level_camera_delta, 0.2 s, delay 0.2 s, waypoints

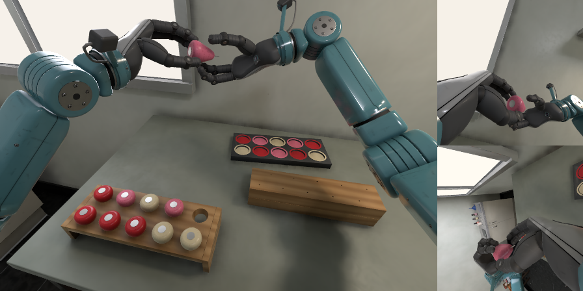R -20 110 434, -88 -28 -38, -41 84 34, 50, tips 15 14 124, 21 80 126, 4 78 125. L -52 98 421, 88 28 37, 22 46 -86, 33, tips 15 -19 125, 24 -68 126, 6 -67 126. Base. Head -16 38. Camera 441, 0 61 79, 100 0 0

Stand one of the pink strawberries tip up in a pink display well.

R484495493500500500486t500506500i500491500m500492500 L500501499500500501486t501487498i499506498m500507498 B500500500 E499499
